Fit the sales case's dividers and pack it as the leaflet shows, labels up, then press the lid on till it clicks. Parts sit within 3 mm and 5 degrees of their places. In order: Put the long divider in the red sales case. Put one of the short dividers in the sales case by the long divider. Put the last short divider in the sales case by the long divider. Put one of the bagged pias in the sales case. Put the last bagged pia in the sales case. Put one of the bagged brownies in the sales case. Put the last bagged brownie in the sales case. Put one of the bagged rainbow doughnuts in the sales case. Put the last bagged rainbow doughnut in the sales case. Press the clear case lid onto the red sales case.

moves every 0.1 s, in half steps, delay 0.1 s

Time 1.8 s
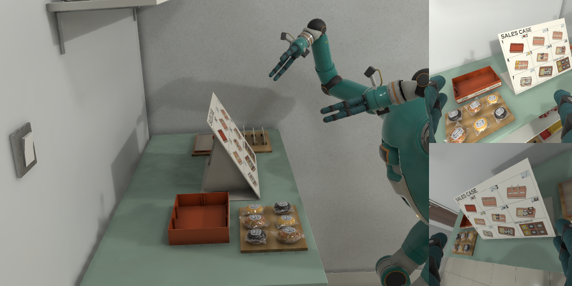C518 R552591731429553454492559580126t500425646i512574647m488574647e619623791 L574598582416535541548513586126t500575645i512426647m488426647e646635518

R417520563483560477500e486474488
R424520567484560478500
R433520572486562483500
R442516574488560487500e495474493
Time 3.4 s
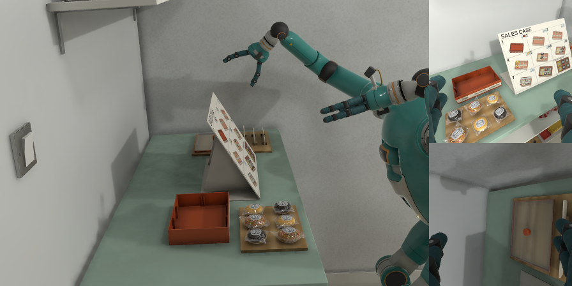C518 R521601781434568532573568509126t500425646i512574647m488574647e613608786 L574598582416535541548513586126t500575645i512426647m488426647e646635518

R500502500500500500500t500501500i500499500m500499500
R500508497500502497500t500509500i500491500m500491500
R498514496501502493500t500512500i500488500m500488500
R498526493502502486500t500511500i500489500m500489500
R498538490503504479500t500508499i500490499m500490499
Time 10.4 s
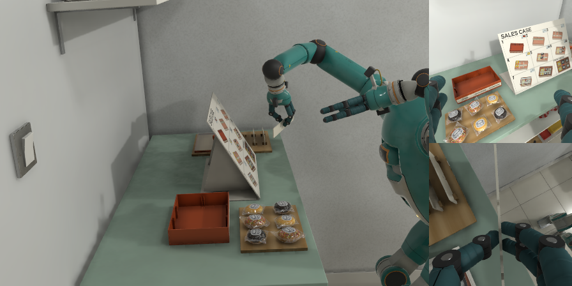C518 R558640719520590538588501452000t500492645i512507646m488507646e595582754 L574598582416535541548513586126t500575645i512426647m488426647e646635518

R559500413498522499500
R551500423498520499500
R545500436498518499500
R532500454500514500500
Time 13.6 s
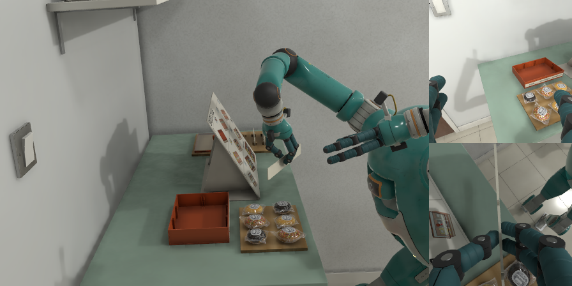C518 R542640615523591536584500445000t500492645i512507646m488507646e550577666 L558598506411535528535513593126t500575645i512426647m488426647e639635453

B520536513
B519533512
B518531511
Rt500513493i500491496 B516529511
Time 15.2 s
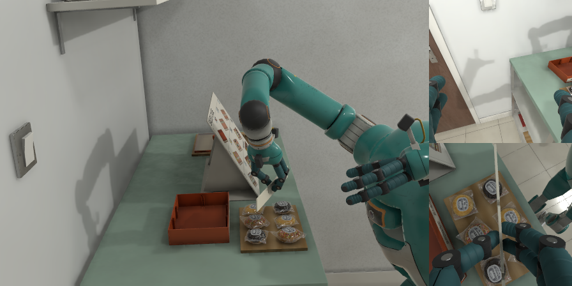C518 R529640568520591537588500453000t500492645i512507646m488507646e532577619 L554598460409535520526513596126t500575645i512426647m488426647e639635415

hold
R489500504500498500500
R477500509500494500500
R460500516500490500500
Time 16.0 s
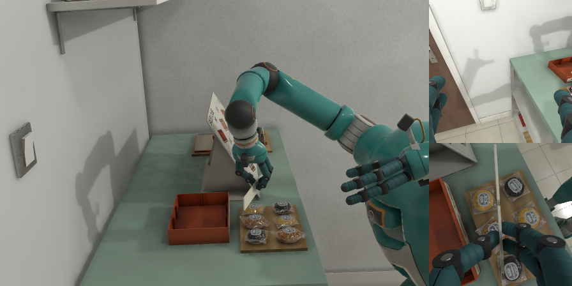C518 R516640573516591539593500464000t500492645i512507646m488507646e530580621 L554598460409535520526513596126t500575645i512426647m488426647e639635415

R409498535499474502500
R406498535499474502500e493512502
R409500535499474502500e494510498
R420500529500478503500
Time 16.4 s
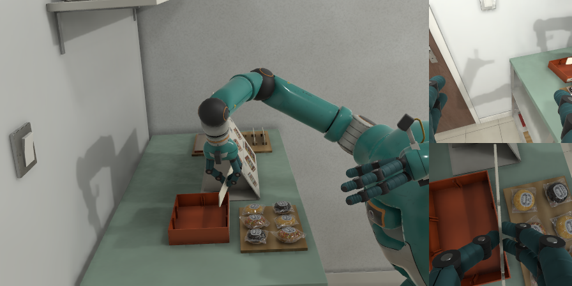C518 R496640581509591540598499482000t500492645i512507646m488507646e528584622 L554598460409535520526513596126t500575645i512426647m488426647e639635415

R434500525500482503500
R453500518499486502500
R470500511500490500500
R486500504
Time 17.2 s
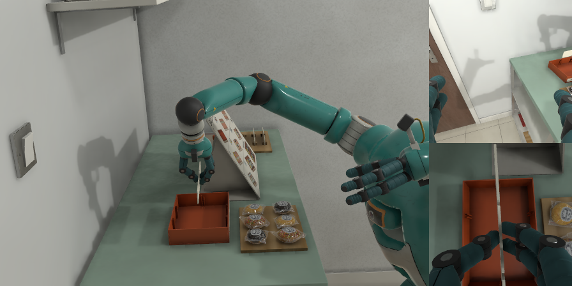C518 R479640587502591541600499497000t500492645i512507646m488507646e526587621 L554598460409535520526513596126t500575645i512426647m488426647e639635415

R498522499500502497500
R497540500500502494500
R496552499500502494500
R497556500500502494500
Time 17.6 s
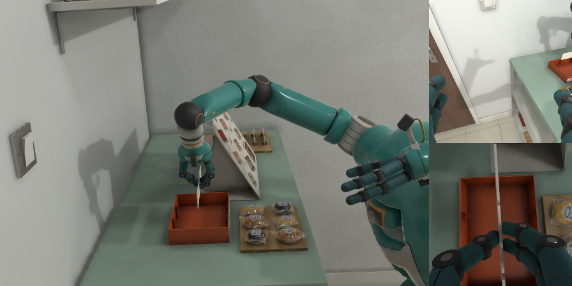C518 R479644587504591541600497496000t500492645i512507646m488507646e525589621 L554598460409535520526513596126t500575645i512426647m488426647e639635415

R497552500501502496500
R499544502500502497500
R500534500
R500526500
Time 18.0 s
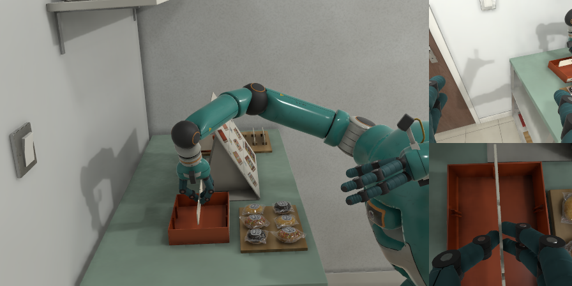C518 R479656587507591541600494495000t500492645i512507646m488507646e523594620 L554598460409535520526513596126t500575645i512426647m488426647e639635415

R500518500
R500510500
hold
hold
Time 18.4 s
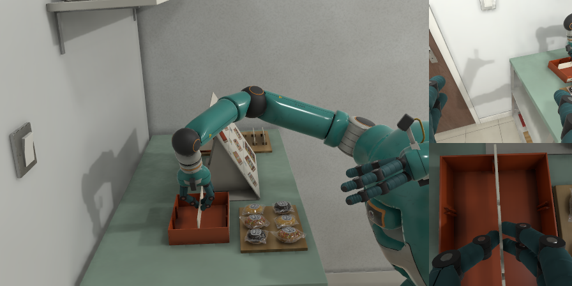C518 R479660587507591541600494495000t500492645i512507646m488507646e522596620 L554598460409535520526513596126t500575645i512426647m488426647e639635415

hold
R500502500
R500504500
R500508500
R500510500
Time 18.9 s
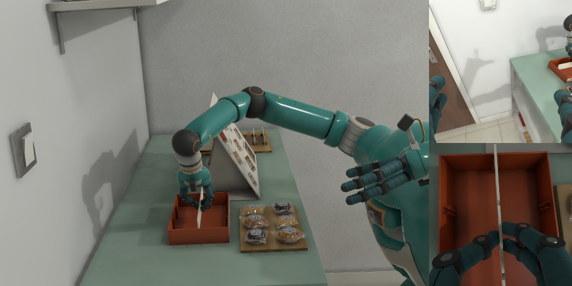C518 R479661587507591541600494495000t500492645i512507646m488507646e522596620 L554598460409535520526513596126t500575645i512426647m488426647e639635415

R500512500
R500510500
R500510500
R500512500
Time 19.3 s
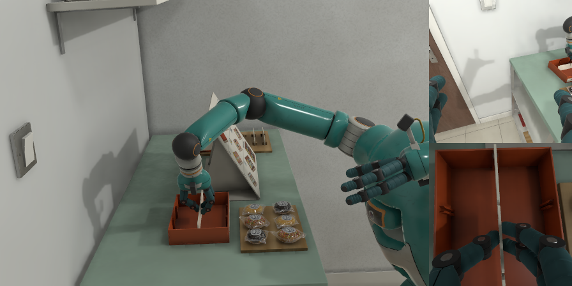C518 R479663587507591541600494495000t500492645i512507646m488507646e521597621 L554598460409535520526513596126t500575645i512426647m488426647e639635415

R500512500
R500510500
R500510500
R500512500
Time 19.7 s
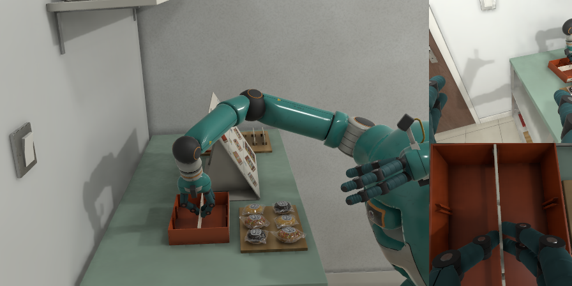C518 R479665587507591541600494495000t500492645i512507646m488507646e521598621 L554598460409535520526513596126t500575645i512426647m488426647e639635415

R500512500
R500510500501500498500
R500510500t500512494m500488494
R500512500
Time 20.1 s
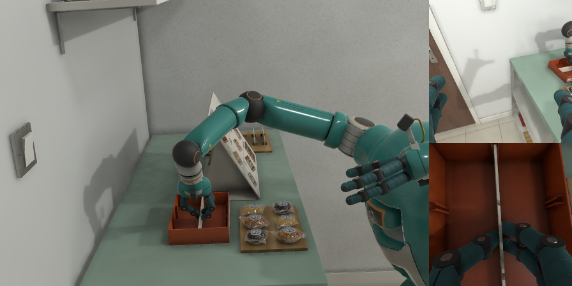C518 R479668588508591541600493495000t500492645i512507646m488507646e521600620 L554598460409535520526513596126t500575645i512426647m488426647e639635415

R500500500
hold
hold
hold
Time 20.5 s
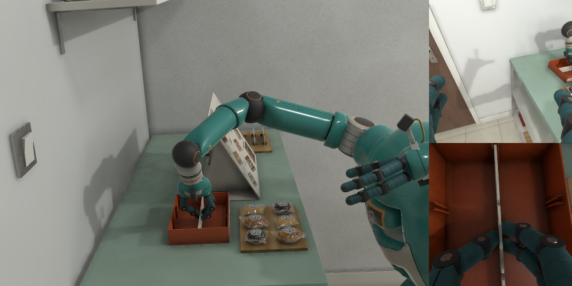C518 R479668588508591541600493495000t500492645i512507646m488507646e521600620 L554598460409535520526513596126t500575645i512426647m488426647e639636415

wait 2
Rt500511495i500491497m500490496
Rt500505498i500496499m500495498
R500498500t500499500i500501500m500501500
Rt500498500i500502500m500502500
Rt500497500i500503500m500503500
Rt500497500i500504500m500504500
Rt500494500i500506500m500505500
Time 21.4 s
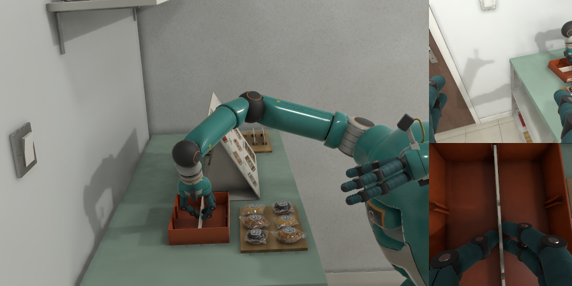C518 R479667588508591541600493495002t500490645i512509647m488509646e521600620 L554598460409535520526513596126t500575645i512426647m488426647e639635415

Rm500505500
hold
hold
hold
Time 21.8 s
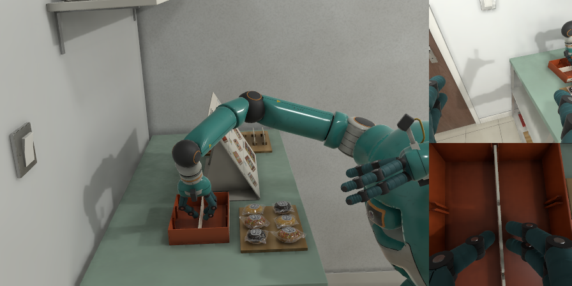C518 R479667588508591541600493495014t500484645i512515647m488514646e521600620 L554598460409535520526513596126t500575645i512426647m488426647e639635415

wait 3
R500490500
R500476500
R500458500
R503446500
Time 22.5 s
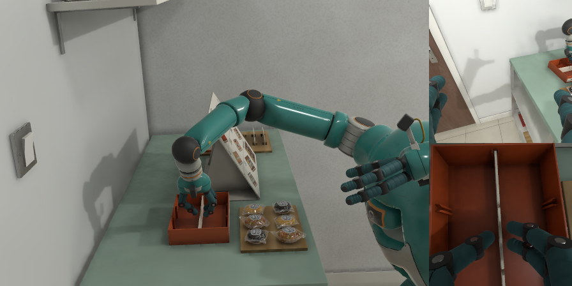C518 R479664588508591541600493495014t500484645i512515647m488515646e521599620 L554598460409535520526513596126t500575645i512426647m488426647e639635415

R503432500
R508424497e518456494
R535432488e524446497
R566450478
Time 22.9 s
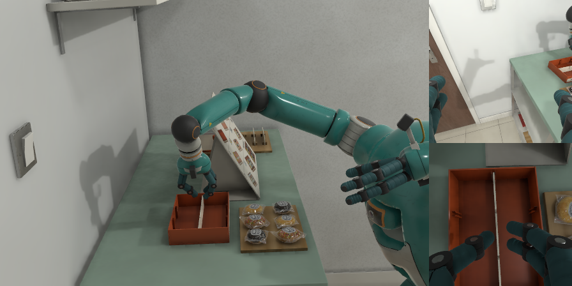C518 R480649587508591541600494495014t500484645i512515647m488515646e524592620 L554598460409535520526513596126t500575645i512426647m488426647e639635415

R584470473
R593484469
R595490466
R595490466
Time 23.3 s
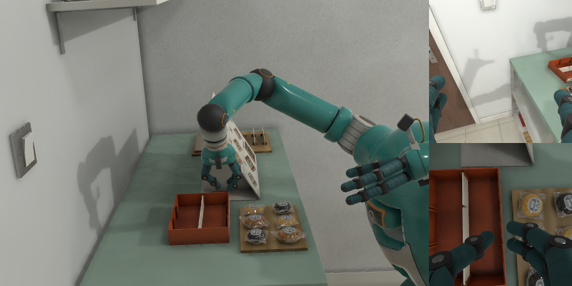C518 R499643580508591541600494495014t500484645i512515647m488515646e528584622 L554598460409535520526513596126t500575645i512426647m488426647e639636415

R597490465e515474492
R594492468e516472487
R583492471
R569494475e505490485
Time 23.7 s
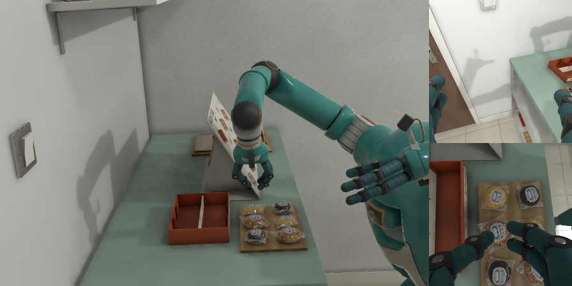C518 R521641572507591541600494495014t500484645i512515647m488515646e532577621 L554598460409535520526513596126t500575645i512426647m488426647e639635415

R550496482501500498500e499498489
R530498489
R514498496
hold
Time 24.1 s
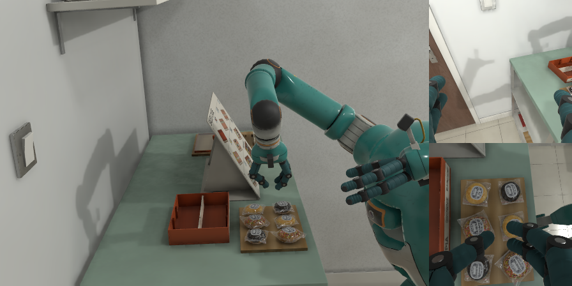C518 R529640569508591542600494495014t500484645i512515647m488515646e532577619 L554598460409535520526513596126t500575645i512426647m488426647e639635415

R500500500
hold
B500500499
B500499493
B499496480
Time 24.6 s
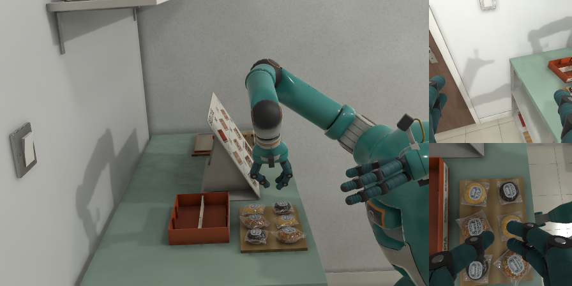C518 R529640570508591542600493495014t500484645i512515647m488515646e532577619 L553598460409535520526513596126t500575645i512426647m488426647e639635415

B499493466
B499490453
B498489442
B497487434
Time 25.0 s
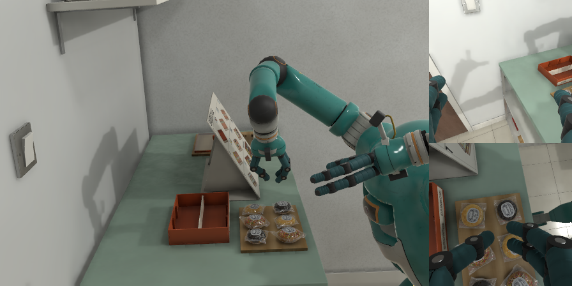C518 R530640585513591540598493483014t500484645i512515647m488515646e538577631 L543598473412535530537513592126t500575645i512426647m488426647e625635418

B497486429
B497486427
B497486427
B497487430
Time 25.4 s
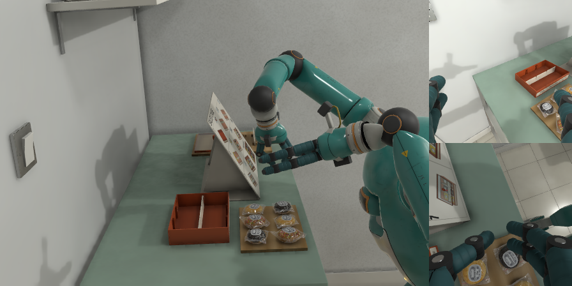C518 R538640612521591536593493463014t500484645i512515647m488515646e555577655 L526598501420536549556513582126t500575645i512426647m488426647e596635428

B498488438
B498490447
B499492458
B499494470
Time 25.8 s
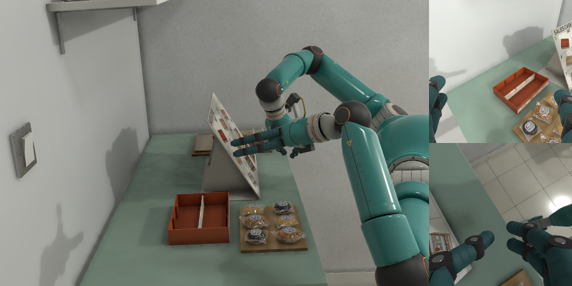C518 R549640633527591532584493447014t500484645i512515647m488515646e575577673 L518598526430536562569513571126t500575645i512426647m488426647e572635443

B500497485
hold
hold
hold
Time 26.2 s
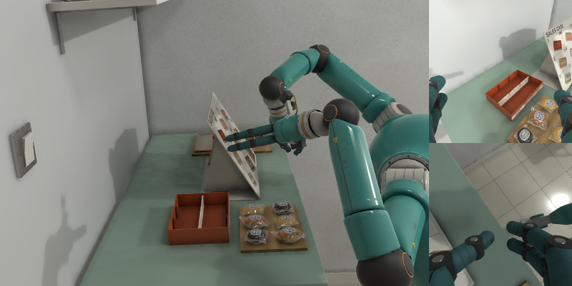C518 R552640638529591531582493443014t500484645i512515647m488515646e581577678 L516598532433535565572513568126t500575645i512426647m488426647e565635448

hold
R500500503
R498500511500498500500
R496500526500496500500
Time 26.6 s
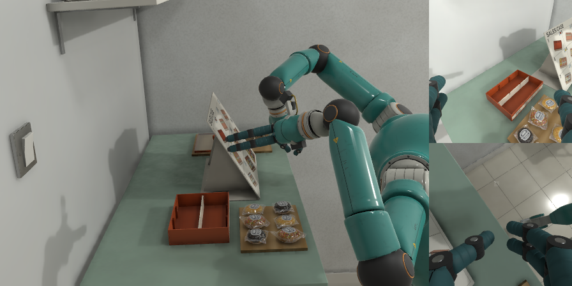C518 R552640638528591531582494444014t500484645i512515647m488515646e581577678 L516598531433535565572513568126t500575645i512426647m488426647e565635448

R494500550500494500500
R490502570502492501500
R487502589500490503500
R483500602500486503500
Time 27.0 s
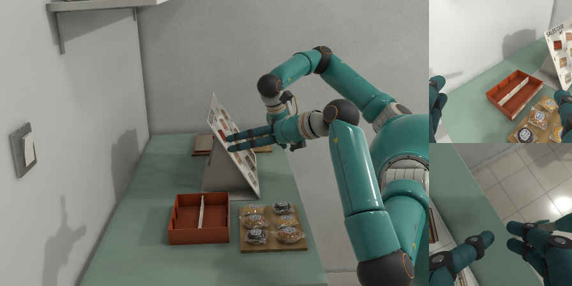C518 R550640650526591533585494448014t500484645i512515647m488515646e585579684 L516598531433535565572513568126t500575645i512426647m488426647e565636448

R484500608502486501500e545518549
R484500608502486501500e543516542
R484500608502486501500e543518539
R484502608502486501500
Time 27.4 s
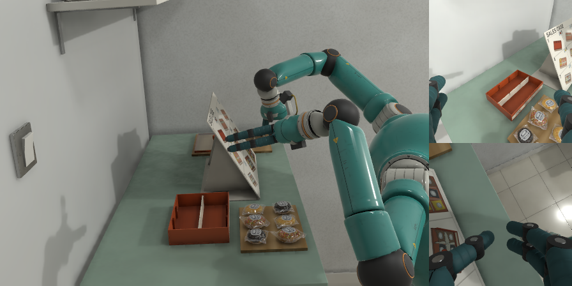C518 R547640674522591535590495457014t500484645i512515647m488515646e594583695 L516598531433535565572513568126t500575645i512426647m488426647e565635448

R482502606500486503500
R482500606502486504500
R484500605503486503500
R484500605502486501500
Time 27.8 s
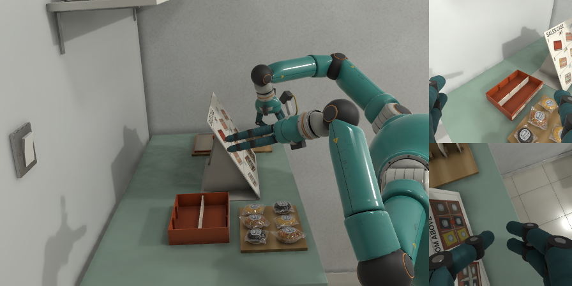C518 R544640697517591538594496466014t500484645i512515647m488515646e602588702 L516598531433535565572513568126t500575645i512426647m488426647e565636448

R482500606502486501500e522512514
R484500608502486504500e519508511
R482500606502486504500e513510509
R482500606503486503500e505512507
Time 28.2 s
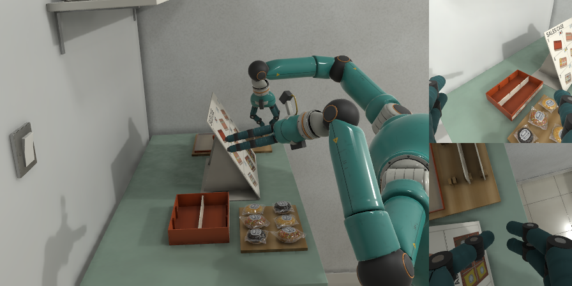C518 R541640721512591539597497476014t500484645i512515647m488515646e607591706 L516598531433535565572513568126t500575645i512426647m488426647e565635448

R481500608503486503500e499512504
R482500606502486504500e493508502
R482502606500486503500
R482502603500486503500
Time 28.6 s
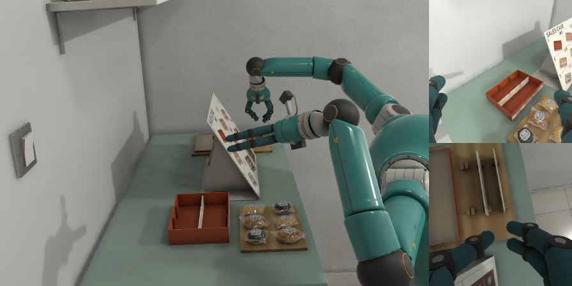C518 R537641744507591541599498485014t500484645i512515647m488515646e607594707 L516598531433535565572513568126t500575645i512426647m488426647e565635448

R483502593503488503500
R485500579503490503500
R486500556502492504500
R488500535500494503500
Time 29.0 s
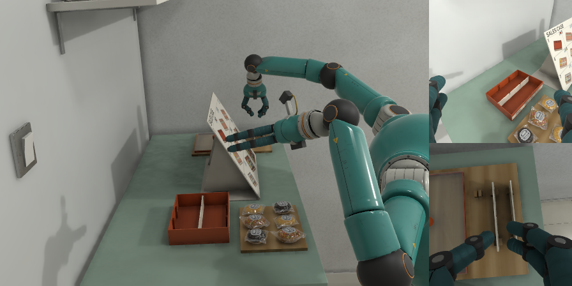C518 R535641764504591542600499493014t500484645i512515647m488515646e600597705 L516598531433535565572513568126t500575645i512426647m488426647e565635448

R494500516
hold
hold
R498498499
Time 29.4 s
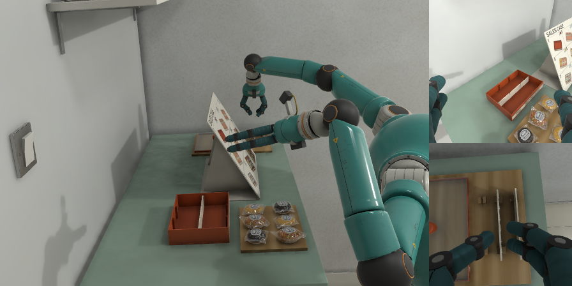C518 R534641767502591542600500495014t500484645i512515647m488515646e596599704 L516598531433535565572513568126t500575645i512426647m488426647e565635448

R498500499
R498512499
R497526497
R497548497503500500500
R497564495
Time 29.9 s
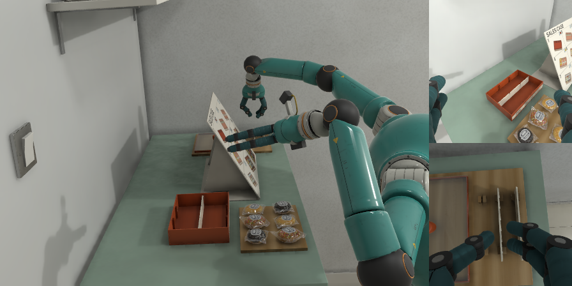C518 R534643766502591542600500495014t500484645i512515647m488515646e597599705 L516598531433535565572513568126t500575645i512426647m488426647e565635448

R498564496500498500500
R497558497
R498552499
R498546499
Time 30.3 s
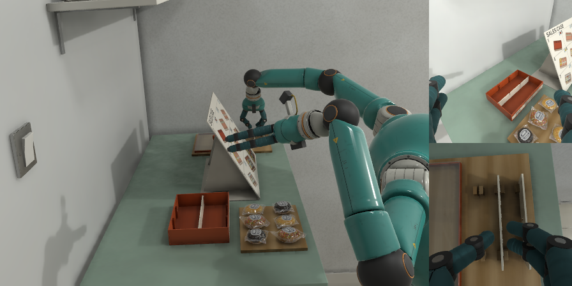C518 R533657766502590543600500496014t500484645i512515647m488515646e599604707 L516598531433535565572513568126t500575645i512426647m488426647e565635448

R500536500
R500528500
R500516500
hold
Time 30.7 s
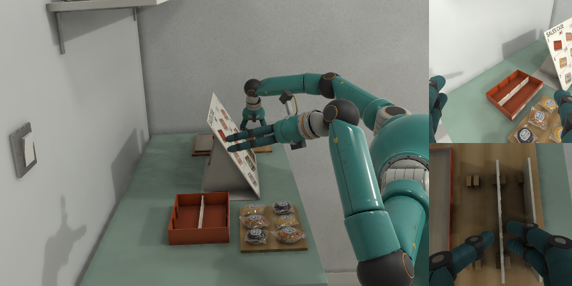C518 R533665766502590543600500496014t500484645i512515647m488515646e599607708 L516598531433535565572513568126t500575645i512426647m488426647e565635448

Rm500502501
Rt500503501i500495500m500497501
Rt500504501m500496501
Rt500504500i500494500m500495500
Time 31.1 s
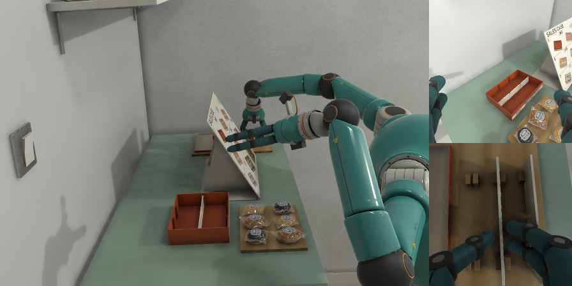C518 R533666766502590543600500496012t500485646i512514647m488514647e599607708 L516598531433535565572513568126t500575645i512426647m488426647e565635448

Rt500506500i500494500m500494500
Rt500506500i500494500m500494500
Ri500494500m500494500
Rt500501499i500498499m500498499
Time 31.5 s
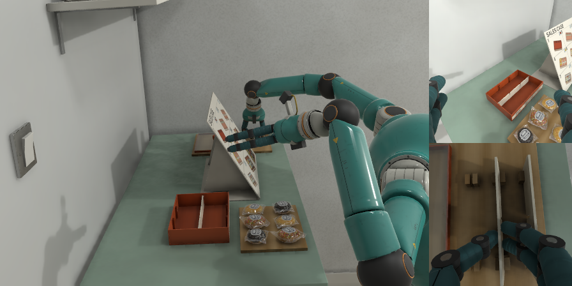C518 R533666766502590543600500496001t500490646i512508647m488508647e599607708 L516598531433535565572513568126t500575645i512426647m488426647e565635448

Rt500506497i500495497m500495497
Rt500511494i500491495m500491495
Rt500514493i500489495m500489495
hold
Rm500489495
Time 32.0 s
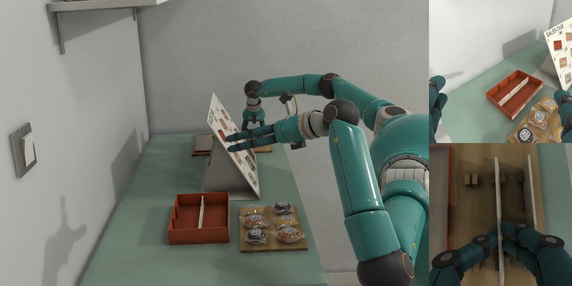C518 R533666766502590543600500496000t500492645i512507647m488507647e599607708 L516598531433535565572513568126t500575645i512426647m488426647e565635448

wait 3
R498500499
R497500497
hold
hold
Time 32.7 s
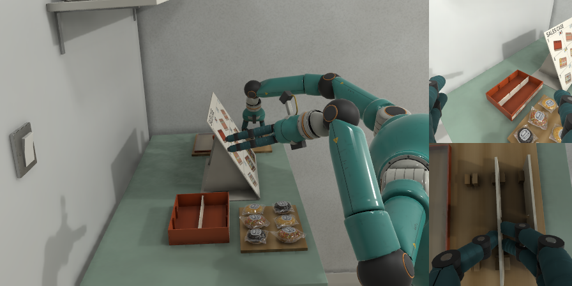C518 R533666765502590543600500496000t500492645i512507647m488507646e599607708 L516598531433535565572513568126t500575645i512426647m488426647e565635448

hold
R500488500
R500474500
R502464501
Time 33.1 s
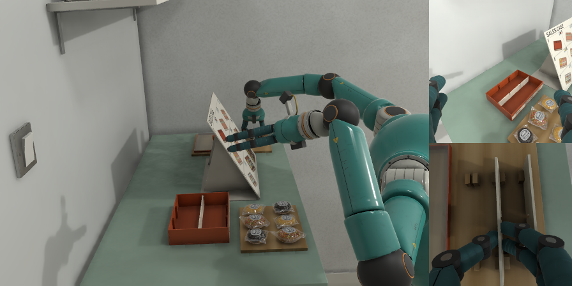C518 R533665765502590543600500497000t500492645i512507647m488507646e599607708 L516598531433535565572513568126t500575645i512426647m488426647e565635448

R502458501
R502446501
R501432498
R503424484502498501500e507464492
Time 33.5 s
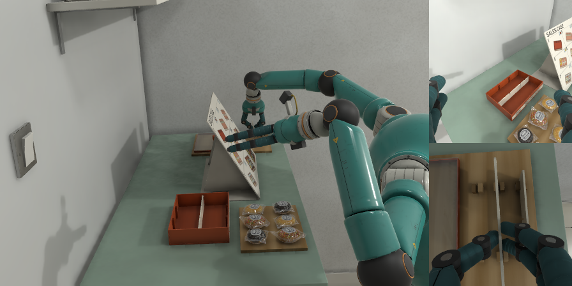C518 R533655766501590543600500496000t500492645i512507647m488507646e599604707 L516598531433535565572513568126t500575645i512426647m488426647e565635448

R506422466502496501500
R511442438503494503500
R512466413503490503500
R514478398505488504500
